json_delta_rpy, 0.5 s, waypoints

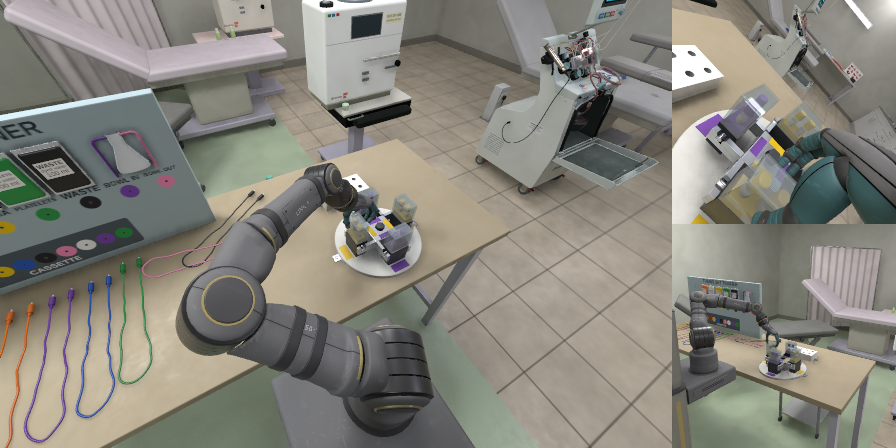R 407 -153 131, 0 1 -100, -1 -100 -1, 49, tips 13 8 104, 18 69 105, 4 70 105. Base. Camera 9 123 673, 58 -30 -75, -46 -89 0

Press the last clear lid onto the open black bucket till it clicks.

{"arm": {"position": {"x": -1.9, "y": 0.3, "z": 45.3}, "grip": 0.76, "thumb": {"thumb_x": 0.3, "thumb_y": -8.0, "thumb_z": 0.4}, "index": {"index_x": 0.0, "index_y": 9.8, "index_z": 0.0}, "middle": {"middle_x": 0.0, "middle_y": 9.1, "middle_z": 0.7}}, "base": {"forward": -0.1, "left": 0.2, "turn_left": 0.0}}
